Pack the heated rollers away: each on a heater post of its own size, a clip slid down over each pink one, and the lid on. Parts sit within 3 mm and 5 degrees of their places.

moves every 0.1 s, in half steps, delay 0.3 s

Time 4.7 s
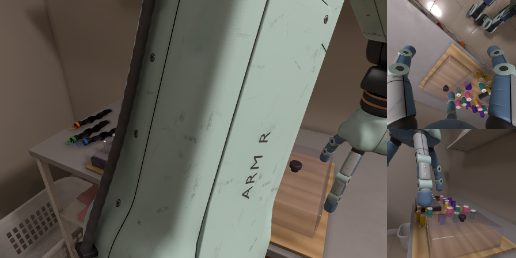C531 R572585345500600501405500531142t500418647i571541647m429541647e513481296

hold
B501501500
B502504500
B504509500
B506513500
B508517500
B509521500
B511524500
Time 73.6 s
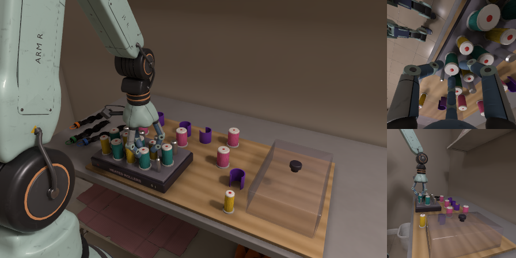C531 R463612411499600501543500590036t500474646i522513646m477513647e447483359

R607518445499476498500i500500501m501500500
R609518443499472498500m500501500
R612520442499472498500m499500500
R610520441501474498500m499500500
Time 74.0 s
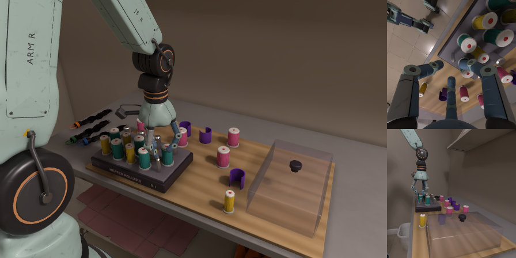C531 R478610403498600501532499595036t500474646i522513646m478513647e450481354

R607520443501474498500i500500499
R600520445499478498500
R580520457499484498500
R557518469499490498500
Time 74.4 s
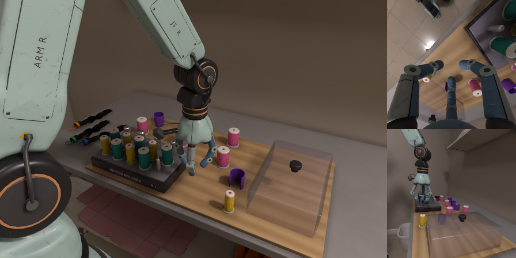C531 R503614391499600502512499599036t500474646i522513647m477513647e460484355

R535514481499494498500
R519510491
R509506497
R502502499
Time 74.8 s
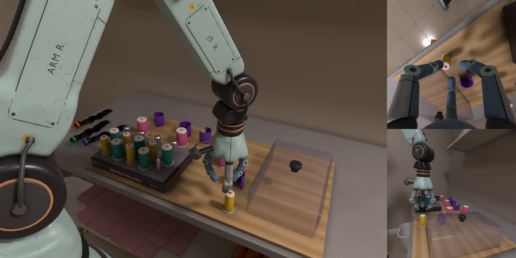C531 R521618382499600502499498600036t500474646i522513646m477513647e472488356

hold
hold
R500510500
R500522500m501500500
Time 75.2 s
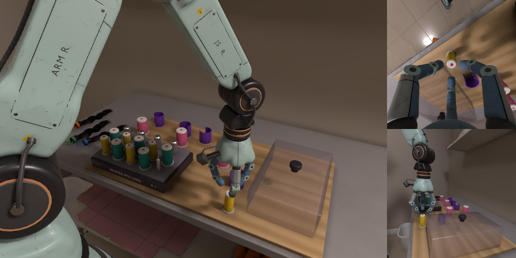C531 R523619380500600501498499600036t500474646i522513646m477513647e474490356

R499532502t500503499i496497498m505497498
R500536500t500504500i497498500m504498500
R500526500
R500514500t500501500i499500500m501499500
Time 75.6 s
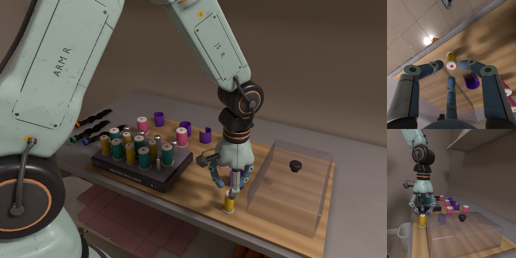C531 R523621380500600501498499600036t500474646i522513646m477513647e475491357

R500506500t500505498i493496497m508496497
Rt500504500i497498500m504498500
Rt500503501i498499501
Rt500498501i502501501m499501501
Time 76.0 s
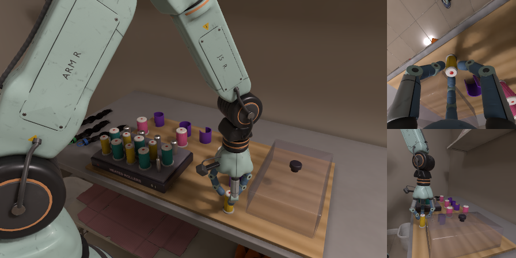C531 R523627380500600501498499600028t500477646i520511646m481511646e479493359

Rt500502498i495497497m506496496
Rt500507496i489494494m511493493
R498500501t500504498i494497497m506496497
R485490508500502500500t500505498i493497497m506497497
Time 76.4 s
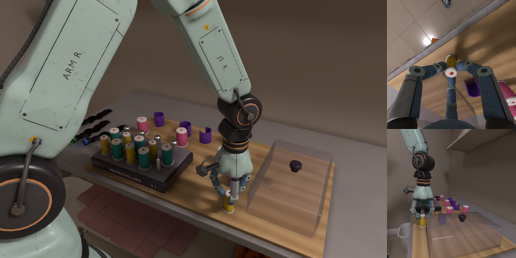C531 R523627380500600501498499600022t500480646i517510646m484509646e479493359

R468476517500504500500i493496497m507497497
R445464529500512500500
R428454539500524500500
R416448543500532500500t500506497i492495496m509496496
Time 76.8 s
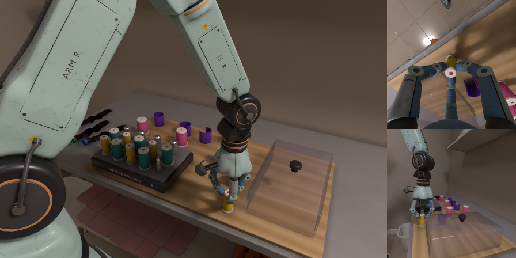C531 R522627381500600501499499600019t500481645i515509645m486508645e478493359

R410446548499536502500t500508497i490494495m510495495
R408448549499538502500t500509496i489493494m512494494
R408448549499540502500i488493494
R410452548501538502500
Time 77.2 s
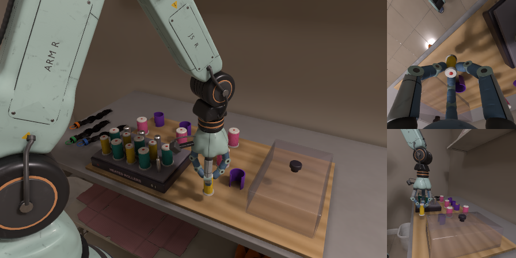C531 R507617389501600501515499599019t500481645i516509645m486508645e464486357

R418460544501532502500m511494494
R433472536499522502500
R453484525499514502500
R469496518
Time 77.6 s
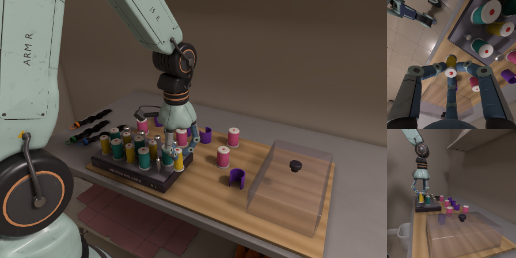C531 R487606399501600501542499591018t500481645i515508645m487508644e450480351

R484504510
R494504505
hold
R500500500
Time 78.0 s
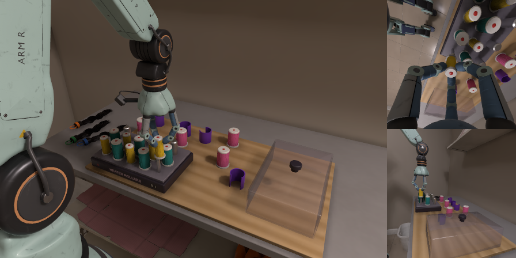C531 R475602405500600500553500585018t500481645i515508645m487508644e446479349

hold
R500502500
R499506502
R499512502
R499518502
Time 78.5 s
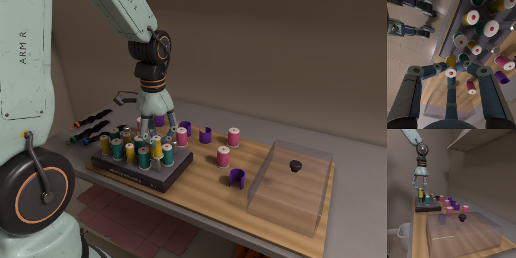C531 R474602406500600501553500585018t500481645i515508645m487508644e446480350

R500522500502500501500
R500530500
R500540500
R500544500
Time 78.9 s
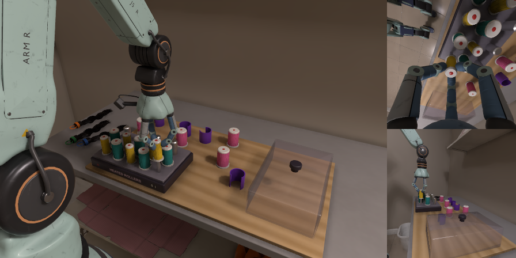C531 R474606406500600501553500585018t500481645i515508645m487508644e447480352

R502538501
R500526500
R500514500t500507497i491495495m508495496
Rt500502499i497498499m503498499
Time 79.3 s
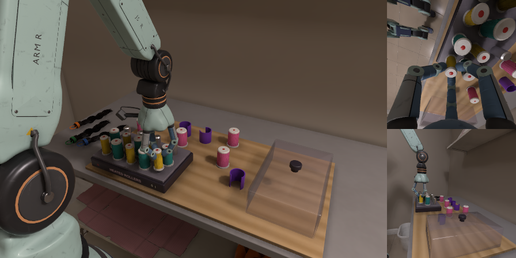C531 R474614406499600501553499585018t500481645i515508645m487508644e450483357

Rt500499500i501501500m499501500
hold
hold
hold
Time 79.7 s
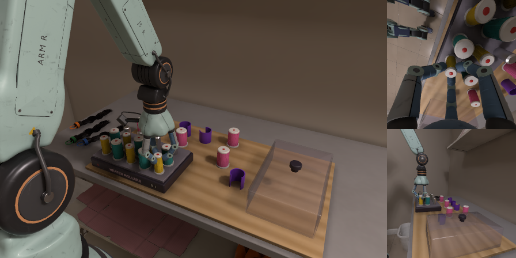C531 R474617406500600501553499585020t500480645i516509645m486508645e451484360

R502478501
R508458502500496500500i499499500
R524460509500490500500
R546472522500486500500t500498500i502501500m498501500
R572494537498478499500i502501500
